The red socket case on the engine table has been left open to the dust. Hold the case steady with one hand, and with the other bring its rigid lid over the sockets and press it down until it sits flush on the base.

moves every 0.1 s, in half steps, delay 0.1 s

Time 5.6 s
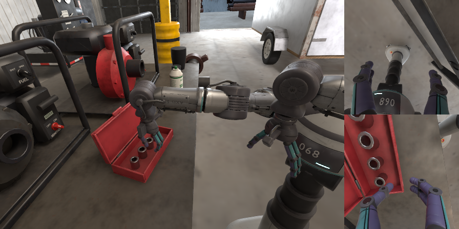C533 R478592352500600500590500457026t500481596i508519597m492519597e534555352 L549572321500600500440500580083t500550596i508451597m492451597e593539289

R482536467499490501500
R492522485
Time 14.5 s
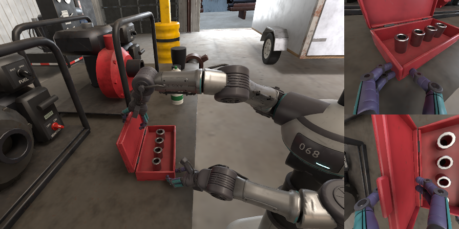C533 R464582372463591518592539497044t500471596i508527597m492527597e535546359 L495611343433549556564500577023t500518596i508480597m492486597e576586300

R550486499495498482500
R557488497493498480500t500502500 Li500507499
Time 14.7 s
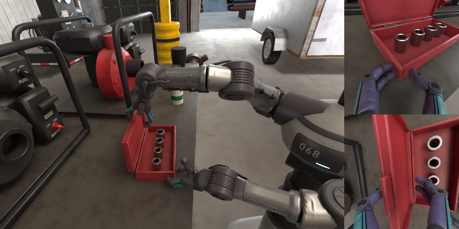C533 R469580372468593516594533497044t500471596i508527597m492527597e537544358 L495611343433549556564500577023t500517596i508480597m492486597e576586300

R558494499493498480500
R557502497494498483500
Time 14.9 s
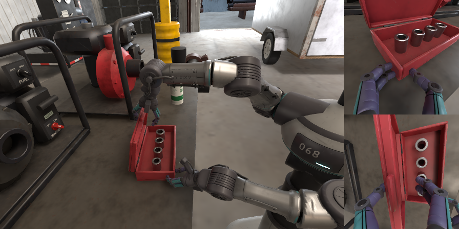C533 R475579372474596514596526497044t500471596i508527597m492527597e540541357 L495611343433549556564500577023t500517596i508480597m492486597e576586300

R551516498494500483500
R544528499494500486500
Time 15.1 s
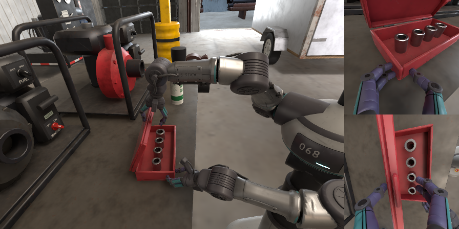C533 R481580371480597511598520497044t500472596i508527597m492527597e543538356 L495611343433549556564500577022t500517596i508481597m492486597e576586300

R535536500494498495500
R533542500493498505500e529486489
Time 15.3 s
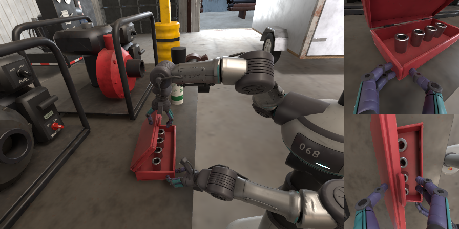C533 R486583371485598509599516497043t500473596i508527597m492527597e545538355 L495611343433549556564500577022t500517596i508481597m492486597e576586300

R530542500494500516500t500499500e535482489
R527542500496500526500e538480491
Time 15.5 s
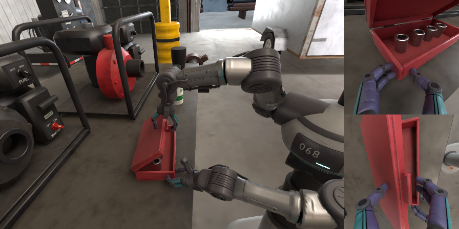C533 R489588371481598506598519497043t500473596i508527597m492527597e548536353 L495611343433549556564500577022t500517596i508481597m492486597e576586300

R521542500497498527500e534482496
R518540501497498527500
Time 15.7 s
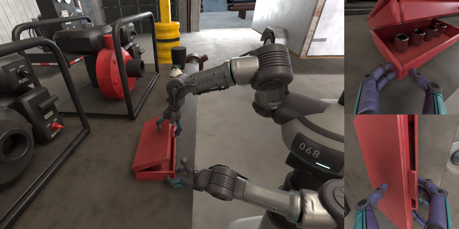C533 R491592371471596505596529497044t500472596i508527597m492527597e553534352 L495611343433549556564500577022t500517596i508481597m492486597e576586300

R513534501498498526500
R510530501498500523500
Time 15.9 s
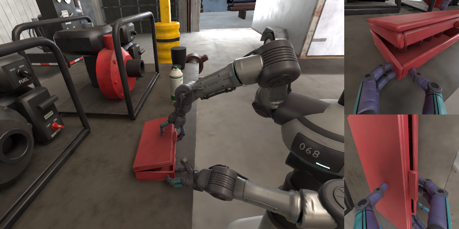C533 R493596371464593503593536497044t500472596i508527597m492527597e555532352 L495611343433549556564500577022t500517596i508481597m492486597e576586300

R506526503497500519500 Lt500493498i500507498m500506499
R504520501498498514500
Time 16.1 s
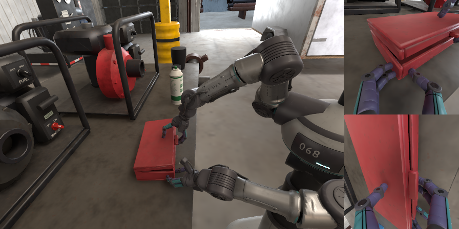C533 R494600371455589503589545497044t500472596i508527597m492527597e556531354 L495611343433549556564500577021t500516596i508481597m492487597e576586300

R501516501501498511500
R501516501500500508500
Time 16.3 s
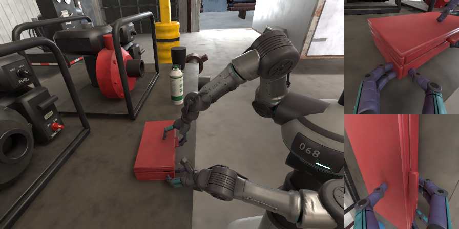C533 R494602371451587502587549497044t500472596i508527597m492527597e556528358 L495611343433549556564500577020t500516596i508482597m492487597e576586300

R501514501
R501510501t500501500
